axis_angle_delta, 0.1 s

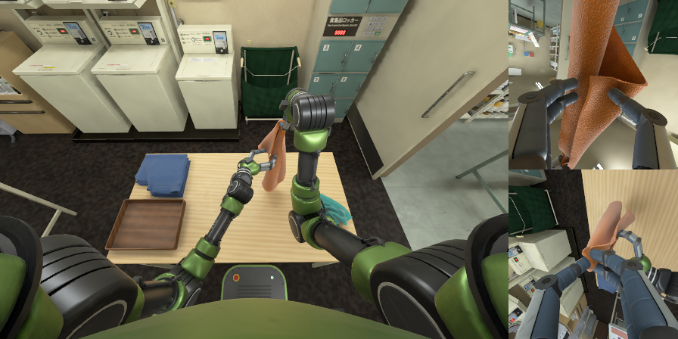R 597 -110 1386, 41 9 -91, -91 1 -41, 0, tips 0 -11 145, 12 3 146, -12 5 147. L 604 -64 1186, 66 -73 -17, 72 68 -9, 44, tips 0 31 146, 12 -30 146, -12 -29 146. Base. Head 0 57. Camera 125 0 1831, 53 0 -85, 0 -100 0

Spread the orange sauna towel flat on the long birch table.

right position: 0.0 0.0 0.0; rotation: 0.72 0.64 0.27 0.1; thumb: 0.0 2.0 -1.0; index: 0.0 -1.6 -0.8; middle: 0.0 -1.7 -0.9
left position: 0.0 0.0 0.0; thumb: 0.0 0.0 0.0; index: 0.0 0.0 0.0; middle: 0.0 0.0 0.0
base: 0.0 0.0 0.0
